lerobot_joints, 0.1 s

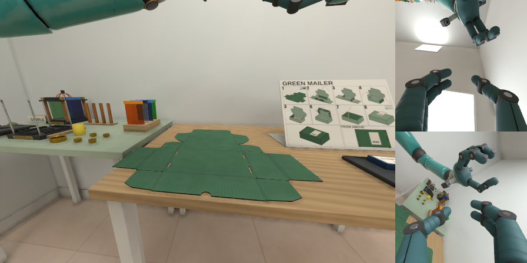R joints 70 77 -29 110 -15 27 137, 532 -99 1193, 28 95 13, 39 -24 89, 36, tips 0 -27 145, 12 25 147, -12 25 147. L joints 97 54 -45 92 0 36 11, 510 -51 1286, -11 -94 33, 99 -11 0, 36, tips 0 28 146, 12 -26 147, -12 -26 147. Torso joints 409. Base. Head 7 16. Camera 192 11 985, 96 12 -27, 12 -99 0
{"right_j1.pos": 70.2, "right_j2.pos": 77.5, "right_j3.pos": -28.5, "right_j4.pos": 109.7, "right_j5.pos": -15.4, "right_j6.pos": 27.3, "right_j7.pos": 137.3, "right_grip.pos": 28, "right_thumb_x.pos": 0.0, "right_thumb_y.pos": -27.5, "right_thumb_z.pos": 145.5, "right_index_x.pos": 11.5, "right_index_y.pos": 25.4, "right_index_z.pos": 146.8, "right_middle_x.pos": -11.5, "right_middle_y.pos": 25.4, "right_middle_z.pos": 146.8, "left_j1.pos": 97.3, "left_j2.pos": 53.9, "left_j3.pos": -45.4, "left_j4.pos": 92.3, "left_j5.pos": -0.1, "left_j6.pos": 35.9, "left_j7.pos": 11.0, "left_grip.pos": 29, "left_thumb_x.pos": 0.0, "left_thumb_y.pos": 27.5, "left_thumb_z.pos": 145.7, "left_index_x.pos": 11.5, "left_index_y.pos": -25.7, "left_index_z.pos": 146.6, "left_middle_x.pos": -11.5, "left_middle_y.pos": -25.7, "left_middle_z.pos": 146.6, "t1.pos": 408.6, "forward.pos": 0.0, "left.pos": 0.0, "turn_left.pos": 0.0, "pan.pos": 6.9, "tilt.pos": 15.8}

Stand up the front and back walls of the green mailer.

{"right_j1.pos": 69.7, "right_j2.pos": 77.0, "right_j3.pos": -27.9, "right_j4.pos": 109.6, "right_j5.pos": -15.4, "right_j6.pos": 20.3, "right_j7.pos": 136.8, "right_grip.pos": 29, "right_thumb_x.pos": 0.0, "right_thumb_y.pos": -27.2, "right_thumb_z.pos": 145.5, "right_index_x.pos": 11.5, "right_index_y.pos": 25.9, "right_index_z.pos": 146.9, "right_middle_x.pos": -11.5, "right_middle_y.pos": 25.9, "right_middle_z.pos": 146.9, "left_j1.pos": 96.6, "left_j2.pos": 54.1, "left_j3.pos": -45.4, "left_j4.pos": 92.5, "left_j5.pos": -0.2, "left_j6.pos": 29.1, "left_j7.pos": 11.2, "left_grip.pos": 29, "left_thumb_x.pos": 0.0, "left_thumb_y.pos": 27.3, "left_thumb_z.pos": 145.7, "left_index_x.pos": 11.5, "left_index_y.pos": -25.9, "left_index_z.pos": 146.8, "left_middle_x.pos": -11.5, "left_middle_y.pos": -25.9, "left_middle_z.pos": 146.8, "t1.pos": 408.5, "forward.pos": 0.1, "left.pos": 0.0, "turn_left.pos": 0.0, "pan.pos": 6.7, "tilt.pos": 15.7}
